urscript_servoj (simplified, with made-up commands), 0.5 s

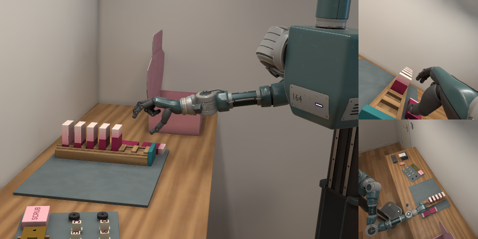R joints -59 27 51 110 -41 5 103, 265 -585 128, 63 -22 -74, 63 -41 66, 64, tips 15 8 125, 24 87 126, 6 87 125, -9 40 66, -21 39 60. Torso joints 776. Base. Camera 877 854 592, -44 -85 -28, -89 45 5
servoj([-1.0369, 0.4695, 0.8957, 1.9114, -0.7190, 0.0877, 1.8001])
rq_move(85)
set_thumb([0.015, 0.008, 0.125])
set_index([0.024, 0.087, 0.126])
set_middle([0.006, 0.087, 0.125])
set_ring([-0.009, 0.040, 0.066])
set_little([-0.021, 0.039, 0.060])
set_torso([0.776])
set_base([0.000, 0.000, 0.0000])

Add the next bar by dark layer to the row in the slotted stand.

servoj([-0.9810, 0.4452, 1.0490, 1.7582, -0.8832, 0.6445, 1.3965])
rq_move(84)
set_thumb([0.015, 0.007, 0.125])
set_ring([-0.010, 0.040, 0.066])
set_little([-0.021, 0.039, 0.059])
set_base([0.000, 0.000, -0.0001])
